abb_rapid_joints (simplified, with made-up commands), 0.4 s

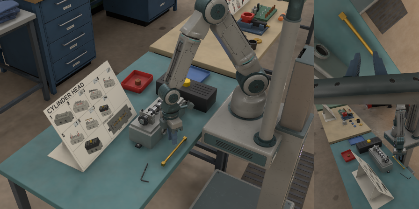R joints -39 26 17 131 -3 26 -1, 265 312 81, -11 2 -99, -85 52 11, 25. Torso joints 553. Camera -290 1296 1144, 43 -66 -61, -84 -54 0
MoveAbsJ [-38.8,26.3,16.8,131.0,-3.5,25.9,-1.2], v10, fine, tool0;
g_MoveTo 25.4;
Set_torso [552.5];

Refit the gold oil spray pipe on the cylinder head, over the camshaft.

MoveAbsJ [-41.0,25.2,14.7,139.0,-19.1,16.9,-13.6], v150, fine, tool0;
